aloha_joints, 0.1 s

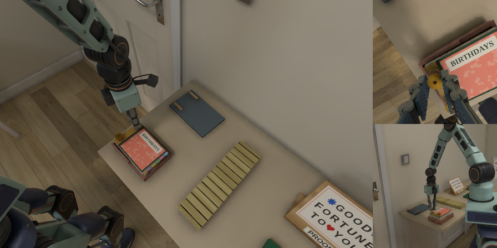R joints 45 39 19 122 -29 23 -143, 385 -187 108, 1 1 -100, -64 -77 -1, 22. Torso joints 423. Base. Camera 108 -460 676, 49 17 -86, 35 -94 2
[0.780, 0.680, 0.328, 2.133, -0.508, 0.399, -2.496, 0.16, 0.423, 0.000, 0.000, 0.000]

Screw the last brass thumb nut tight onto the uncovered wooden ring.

[0.775, 0.684, 0.322, 2.133, -0.512, 0.391, -2.491, 0.12, 0.424, 0.000, 0.000, 0.000]
